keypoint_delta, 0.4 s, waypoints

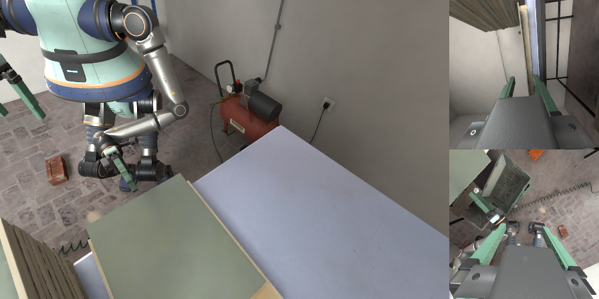R -468 350 400, 0 100 0, -100 0 6, 80. L -250 568 345, 64 0 -77, 3 100 2, 40. Camera 594, 4 75 66, 100 -6 0

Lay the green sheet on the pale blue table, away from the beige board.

L509502487500484500501517500
